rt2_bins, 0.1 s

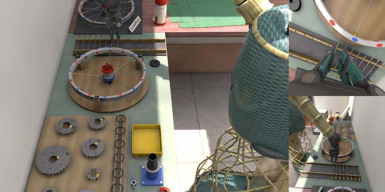R 784 -436 105, 0 0 -100, 95 30 0, 17. Base. Camera 375 949 1130, 12 -69 -72, -98 -18 0

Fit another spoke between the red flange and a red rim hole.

0 128 121 119 128 128 122 217 128 128 128
